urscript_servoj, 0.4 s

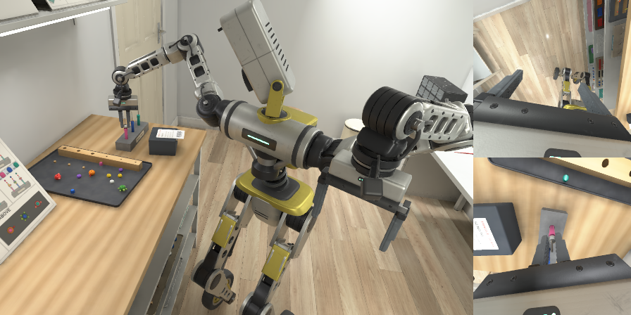R joints 44 134 -83 95 -59 62 84, 90 -646 108, 0 0 -100, 78 -62 0, 14. L joints -15 133 35 86 132 -104 21, 385 348 374, 0 0 -100, 0 -100 0, 110. Torso joints 348. Base. Camera 859 404 742, -72 -46 -52, -58 81 10
servoj([0.7688, 2.3372, -1.4400, 1.6564, -1.0283, 1.0893, 1.4668]) # right
rq_move(223) # right
servoj([-0.2595, 2.3232, 0.6092, 1.5067, 2.2988, -1.8080, 0.3621]) # left
rq_move(0) # left
set_torso([0.348])
set_base([0.000, 0.000, 0.0000])

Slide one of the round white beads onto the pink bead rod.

servoj([0.7697, 2.3311, -1.4495, 1.6573, -1.0328, 1.0783, 1.4700]) # right
rq_move(232) # right
servoj([-0.2594, 2.3241, 0.6097, 1.5062, 2.2992, -1.8085, 0.3621]) # left
